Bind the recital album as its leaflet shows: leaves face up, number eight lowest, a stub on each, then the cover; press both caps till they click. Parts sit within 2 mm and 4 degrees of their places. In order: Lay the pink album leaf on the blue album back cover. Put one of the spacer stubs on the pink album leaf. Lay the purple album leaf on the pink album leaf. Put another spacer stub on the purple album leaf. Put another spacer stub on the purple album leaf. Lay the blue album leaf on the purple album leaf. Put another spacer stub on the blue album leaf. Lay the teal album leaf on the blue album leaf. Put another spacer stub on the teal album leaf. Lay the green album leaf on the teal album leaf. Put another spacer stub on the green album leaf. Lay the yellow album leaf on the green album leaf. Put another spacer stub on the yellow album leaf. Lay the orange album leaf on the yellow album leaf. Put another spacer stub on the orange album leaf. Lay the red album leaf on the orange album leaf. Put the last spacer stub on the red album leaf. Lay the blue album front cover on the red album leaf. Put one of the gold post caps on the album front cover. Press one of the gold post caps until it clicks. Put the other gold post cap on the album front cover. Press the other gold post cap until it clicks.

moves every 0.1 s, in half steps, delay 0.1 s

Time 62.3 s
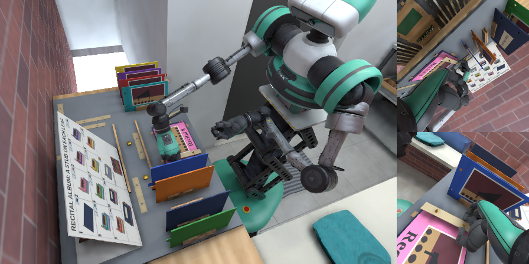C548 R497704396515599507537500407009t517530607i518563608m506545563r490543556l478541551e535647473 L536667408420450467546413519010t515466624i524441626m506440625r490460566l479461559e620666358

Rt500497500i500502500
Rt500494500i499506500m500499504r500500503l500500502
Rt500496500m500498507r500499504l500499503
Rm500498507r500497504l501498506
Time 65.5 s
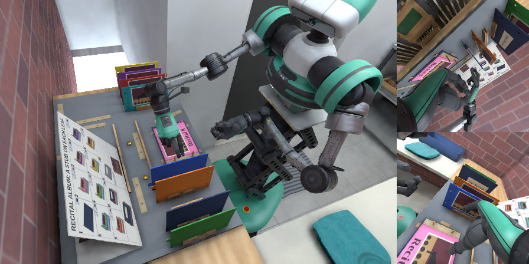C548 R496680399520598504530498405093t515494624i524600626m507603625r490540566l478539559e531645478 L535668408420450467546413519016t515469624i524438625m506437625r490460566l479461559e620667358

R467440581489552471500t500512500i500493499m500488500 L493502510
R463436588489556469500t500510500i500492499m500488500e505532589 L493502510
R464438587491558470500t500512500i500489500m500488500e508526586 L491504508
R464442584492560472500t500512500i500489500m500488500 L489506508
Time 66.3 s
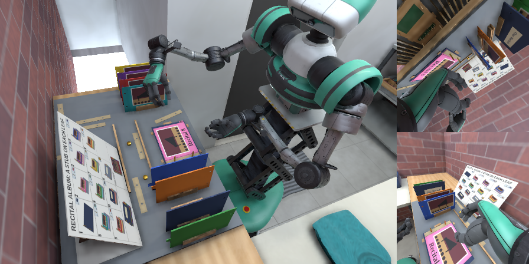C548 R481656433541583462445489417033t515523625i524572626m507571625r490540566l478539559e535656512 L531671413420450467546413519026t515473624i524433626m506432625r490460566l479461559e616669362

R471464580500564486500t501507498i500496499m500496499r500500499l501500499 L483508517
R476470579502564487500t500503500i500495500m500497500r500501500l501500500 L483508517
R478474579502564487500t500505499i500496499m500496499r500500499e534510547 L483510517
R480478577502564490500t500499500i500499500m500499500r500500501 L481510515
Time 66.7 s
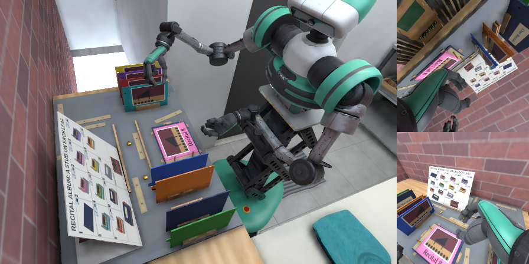C548 R475648451526579445412497453022t515529624i524566625m507565625r490541566l479539559e541657526 L527673416420450467546413519026t515473624i524433626m506432625r490460566l479461559e614670366

R483484577503566492500t500501500i500499500m500499500r500499500 L483508517
R487490579503566494500t500506498i499496499m500497499r500500498l500500499 L483508517
R493496579503566497500t500499500i500501500m499500500r500501500l500500501 L483508517
R498502579501566499500t500504500i500498500m500498500r500500499l500500499 L483508517
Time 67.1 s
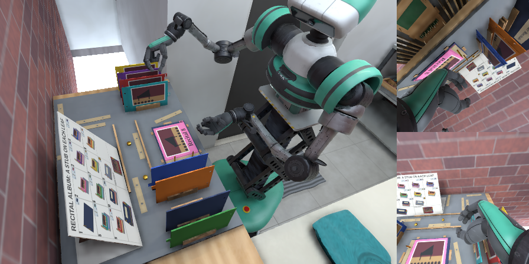C548 R470645468500579438400501502015t515533623i523563624m507563624r490540565l479540559e549659535 L523675420420450467546414519026t515473624i524433626m506432625r490460566l479461559e611672371

R505510581499566501500t500497501i501501501m500501501r500500501l500500501 L484508515
R512518582497566506500t500502500i500499500m500498500 L486508514
R518528582494564508500t500497500i500501500m500501500 L487508512
R526538583490564513500 L488506511
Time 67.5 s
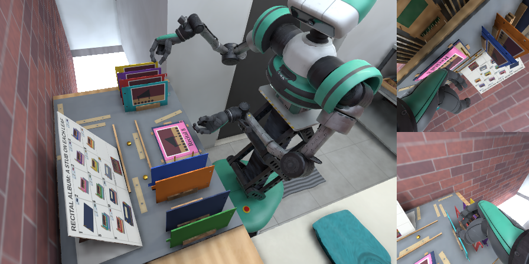C548 R471648486468577444413499549016t515532624i524564625m506563625r490540566l479539560e560664540 L519678423420450467546414519026t515473624i524433626m506432625r490460566l479461559e608672375

R535550583487562515500 L488504511
R543564583483558522500 L490504510e489498508
R548578579478554529500 L491502508
R540588565478546532500e660516441 L494502506
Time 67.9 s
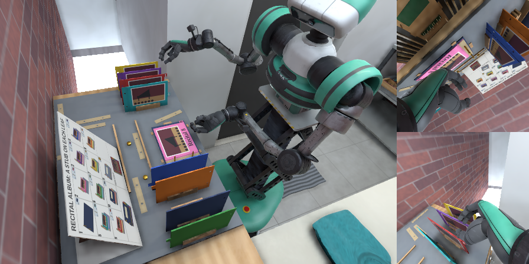C548 R477659505435563457443497582020t515530624i524564625m506564625r490540566l479539560e585673536 L517679425420450467546413519026t515473624i524433626m506432625r490460566l479461559e606672377

R523590544480534531500e617496463 L496500504
R497574517487520521500e553494486 L496500504
R479550498493508510500e500500497 L494502503
R480526494496502504500e489504500 L496500501
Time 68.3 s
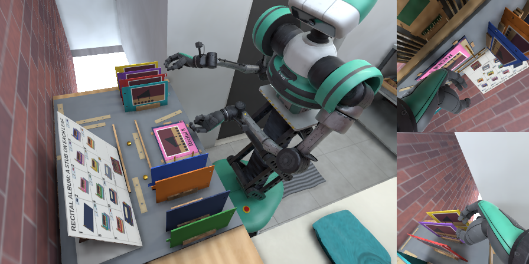C548 R479675513417543466462499592020t515530624i524564625m506564625r490540566l479539560e608674529 L516680426420450467546413519026t515473624i524433626m506432625r490460566l479461559e605672379

Re496502498
hold
hold
R500498500
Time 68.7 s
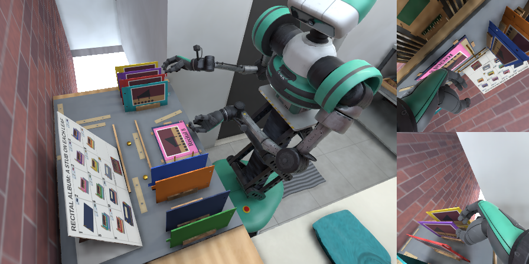C548 R477677512416542466462500593020t515530624i524564625m506564625r490540566l479539560e607674530 L515680427420450467546413519026t515473624i524433626m506432625r490460566l479461559e604672379

hold
hold
hold
R486500491
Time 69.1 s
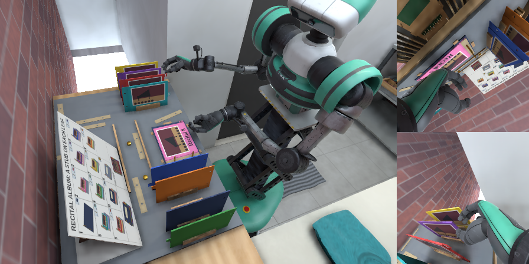C548 R477677512416542466462500593020t515530624i524564625m506564625r490540566l479539560e607674530 L515680427420450467546413519026t515473624i524433626m506432625r490460566l479461559e604672379

R472506485
R468512484501502499500
R469514485e471510487
R472512488500500500500
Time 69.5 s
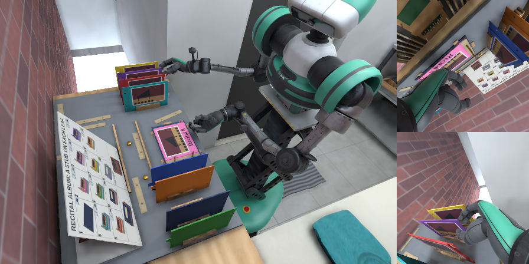C548 R472679510416543467463500593020t515530624i524564625m506564625r490540566l479539560e602677527 L515680427420450467546413519026t515473624i524433626m506432625r490460566l479461559e604672379

R476510490
R487504495
R496498498
hold
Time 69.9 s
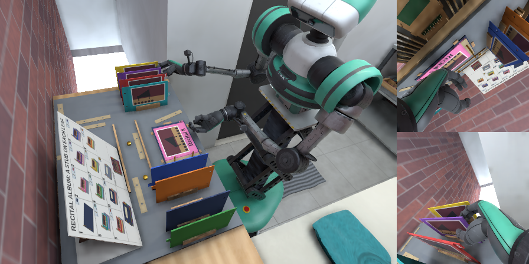C548 R467681508416543466463500593020t515530624i524564625m506564625r490540566l479539560e597678525 L515680427420450467546413519026t515473624i524433626m506432625r490460566l479461559e604672379

hold
Rt500501500i500498500m500498500
Rt500503500i500496500m500496500
Ri500496500m500496500
Rt500503500i500496500m500496500
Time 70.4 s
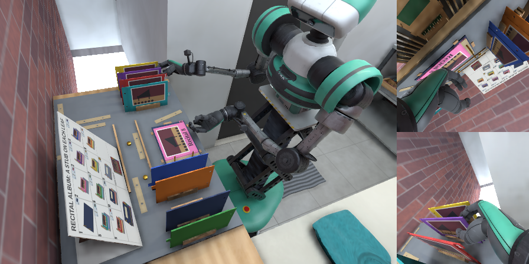C548 R467681508416543466463500593015t515531624i524562625m506561625r490540566l479539560e597678525 L515680427420450467546413519026t515473624i524433626m506432625r490460566l479461559e604672379

Ri500496500m500496500
Rt500502500i500495500m500496500
Rt500503501i500495500m500495500
Ri500495500m500495500
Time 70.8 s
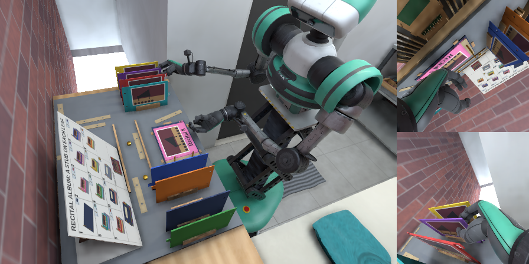C548 R467681508416543466463500593008t515534624i524556625m506556625r490540566l479539560e597678525 L515680427420450467546413519026t515473624i524433626m506432625r490460566l479461559e604672379

R500498500t500504500i500495500m500499500
Rt500505500i500499500m500501500
Rt500505500
Rt500505498i499495498m500496498
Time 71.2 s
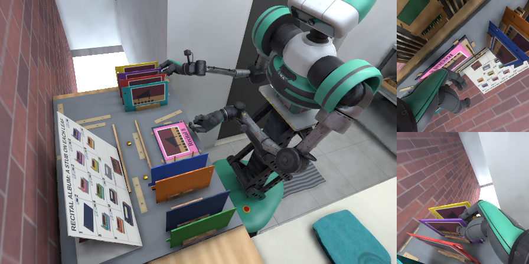C548 R467681508416542466463500593002t515538625i524554626m507556626r490540566l479539560e597678525 L515680427420450467546413519026t515473624i524433626m506432625r490460566l479461559e604672379

Rt501513494i497489496m499491496r500500498l500500498 L500498500
Rt502521490i496485494m499487494r500500497
Rt503524489i496485494m499488494r500500497l501500497
Ri497486494r500500497
Rr500500497l501501498
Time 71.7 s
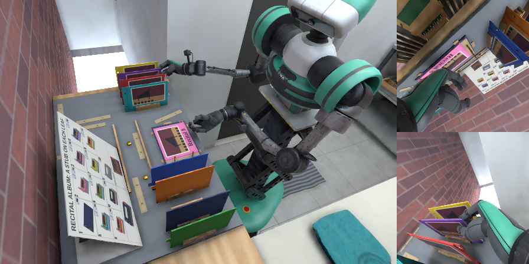C548 R467681508416542466463500593000t515539624i524552626m507553625r490540563l479540557e597678525 L515680427420450467546413519026t515473624i524433626m506432625r490460566l479461559e604672379

Ri496487494r500500497l500500498
Rr500500497l500500498
hold
Rr500501497l500501498
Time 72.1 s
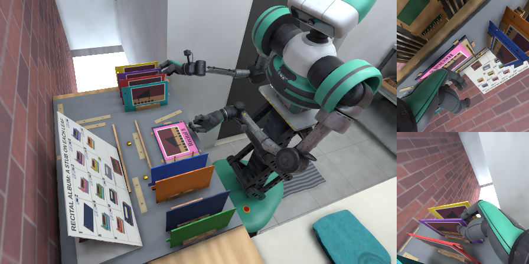C548 R467681508416543466463500593000t516539624i525552625m508553625r490540560l479540555e597678525 L515680427420450467546413519026t515473624i524433626m506432625r490460566l479461559e604672379

hold
R501492499
R501470499r499501499l500501498
R501440499
R503416500e477496516
